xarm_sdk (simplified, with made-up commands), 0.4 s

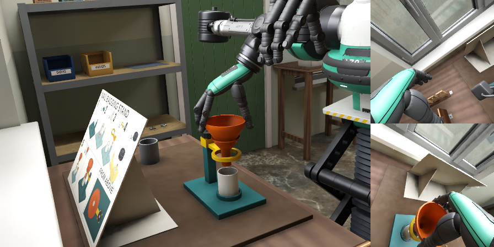R 486 -50 211, 0 0 -100, 87 -50 0, 92, tips 15 -6 125, 21 103 125, 4 98 125, -12 96 121, -28 96 106. L 491 161 383, 0 0 -100, -100 0 0, 96, tips 15 12 123, 21 -106 124, 4 -106 125, -13 -107 122, -28 -104 102. Camera 899 564 445, -43 -85 -29, -88 47 -8
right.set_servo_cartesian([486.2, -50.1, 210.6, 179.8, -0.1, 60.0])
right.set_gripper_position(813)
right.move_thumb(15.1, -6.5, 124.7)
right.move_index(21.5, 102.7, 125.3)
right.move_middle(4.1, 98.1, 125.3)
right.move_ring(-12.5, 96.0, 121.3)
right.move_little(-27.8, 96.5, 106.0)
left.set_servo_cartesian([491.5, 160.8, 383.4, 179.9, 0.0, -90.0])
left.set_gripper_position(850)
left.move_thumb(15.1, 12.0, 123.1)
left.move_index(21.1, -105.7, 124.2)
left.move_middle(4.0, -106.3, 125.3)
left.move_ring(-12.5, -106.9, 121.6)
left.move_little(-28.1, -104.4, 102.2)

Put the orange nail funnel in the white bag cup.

right.set_servo_cartesian([486.5, -52.3, 196.3, 179.7, -0.3, 60.1])
right.set_gripper_position(676)
right.move_thumb(15.3, 5.3, 127.1)
right.move_index(19.5, 95.7, 127.3)
right.move_middle(4.1, 94.3, 125.5)
right.move_ring(-12.4, 96.2, 121.4)
right.move_little(-28.0, 96.6, 106.1)
left.set_servo_cartesian([491.0, 160.5, 384.2, 180.0, 0.0, -89.9])
